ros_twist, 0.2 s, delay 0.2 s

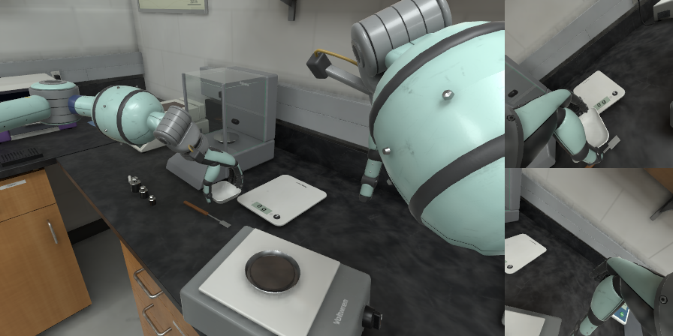R 585 -233 276, 0 0 -100, 100 0 0, 96, tips 15 -12 123, 21 106 124, 4 106 125, -13 107 122. L 569 129 88, 1 0 -100, -100 5 -1, 65, tips 15 -7 124, 21 -89 125, 4 -87 126, -13 -88 122. Camera 184 -369 488, 62 63 -47, 72 -69 1

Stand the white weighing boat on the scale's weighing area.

right_twist: {linear: {x: 0.000, y: 0.000, z: 0.000}, angular: {x: 0.00, y: 0.00, z: 0.00}}
right_gripper: {position: 0.096}
right_thumb: {thumb_x: 0.000, thumb_y: 0.000, thumb_z: 0.000}
right_index: {index_x: 0.000, index_y: 0.000, index_z: 0.000}
right_middle: {middle_x: 0.000, middle_y: 0.000, middle_z: 0.000}
right_ring: {ring_x: 0.000, ring_y: 0.000, ring_z: 0.000}
left_twist: {linear: {x: 0.210, y: -0.053, z: 0.000}, angular: {x: 0.00, y: 0.02, z: -0.19}}
left_gripper: {position: 0.051}
left_thumb: {thumb_x: 0.000, thumb_y: 0.000, thumb_z: 0.000}
left_index: {index_x: 0.000, index_y: 0.000, index_z: 0.000}
left_middle: {middle_x: 0.000, middle_y: 0.000, middle_z: 0.000}
left_ring: {ring_x: 0.000, ring_y: 0.000, ring_z: 0.000}
